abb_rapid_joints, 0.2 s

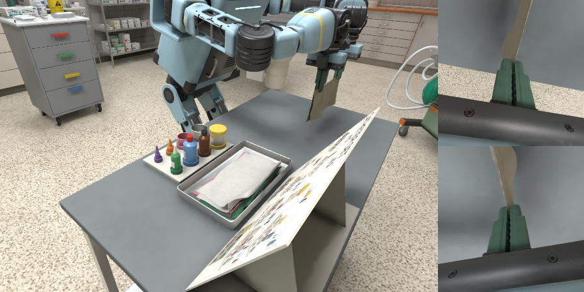R joints 103 15 -77 93 77 -101 -14, 490 -26 170, 1 -2 -100, 100 0 1, 2. L joints 115 38 -91 104 88 -88 -25, 494 166 170, 1 0 -100, -100 1 -1, 2. Torso joints 413. Base. Camera 740 -916 472, -51 67 -54, 79 62 3
T_ROB_R: MoveAbsJ [103.3,14.9,-76.8,93.1,77.0,-101.2,-14.3], vmax, fine, tool0;
T_ROB_R: g_MoveTo 2.1;
T_ROB_L: MoveAbsJ [114.6,38.3,-91.1,104.4,88.0,-88.4,-24.6], vmax, fine, tool0;
T_ROB_L: g_MoveTo 2.2;
Set_torso [412.9];
Set_base [0.0,0.0,0.0];

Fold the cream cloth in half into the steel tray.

T_ROB_R: MoveAbsJ [105.6,20.4,-79.1,100.9,81.0,-100.1,-11.0], vmax, fine, tool0;
T_ROB_R: g_MoveTo 1.4;
T_ROB_L: MoveAbsJ [115.4,36.0,-90.9,108.2,88.9,-89.1,-18.5], vmax, fine, tool0;
T_ROB_L: g_MoveTo 0.5;
Set_base [0.0,-0.1,0.0];
